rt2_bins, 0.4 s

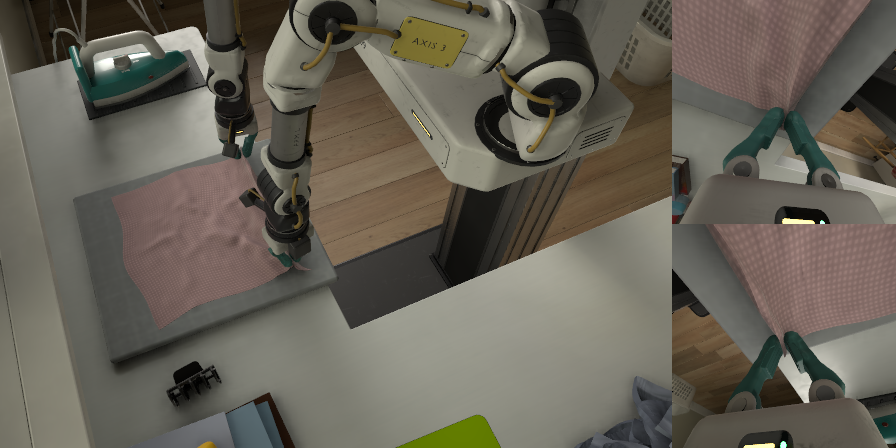R 365 -203 48, 0 0 -100, 99 -16 0, 2. L 367 59 48, 0 -1 -100, -98 -18 0, 2. Camera 533 599 956, -24 -52 -82, -91 41 1

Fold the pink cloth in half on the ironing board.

0 130 129 168 127 128 131 255 129 128 168 128 128 124 255
